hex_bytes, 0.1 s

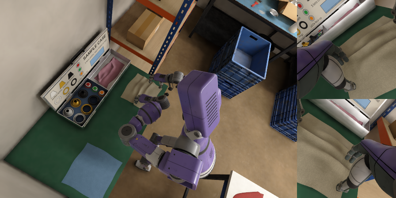R 339 1132 616, 1 100 0, -87 1 49, 67, tips 14 6 125, 22 88 124, 4 88 126, -13 88 122. L 245 1134 460, -1 100 0, 88 1 -48, 57, tips 14 -11 125, 22 -83 124, 3 -83 125, -13 -83 122. Base. Camera 1175, 23 89 39, 97 -25 0

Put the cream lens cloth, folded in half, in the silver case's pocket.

7FE8377F88008008004F48008008007F480180C8008008008008008007F97C57F88008008006798008008007F280980F81180D807800800800800800800
